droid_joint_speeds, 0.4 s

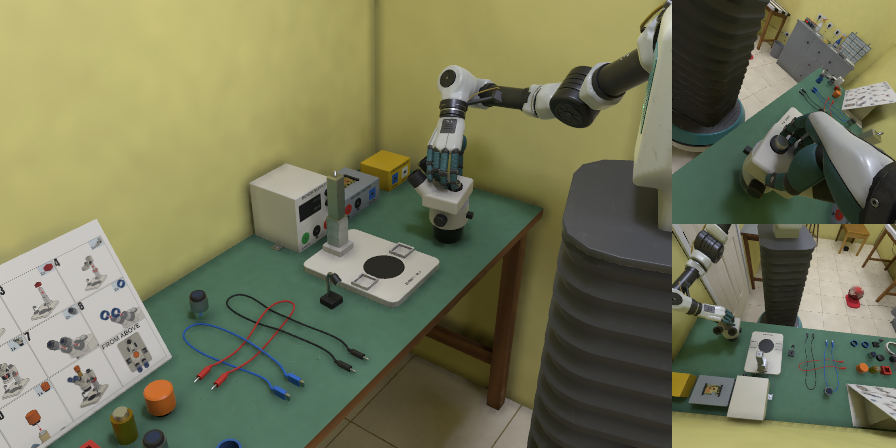R joints 32 40 41 -114 106 65, 419 -395 887, -10 5 -99, 0 100 5, 58, tips 17 9 125, 23 85 126, 3 80 126, -12 65 120, -28 100 104. Torso joints 418. Base. Camera 123 946 1570, 35 -78 -51, -92 -39 -4

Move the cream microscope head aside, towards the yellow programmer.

[0.19, -0.01, -0.36, -0.10, -0.01, -0.23, 0.56, -0.002, -0.001, 0.003, 0.000, 0.000, 0.000, 0.000, 0.000, 0.000, 0.000, 0.013, 0.005, 0.000, 0.013, -0.007, 0.000, 0.000, 0.000, 0.000]
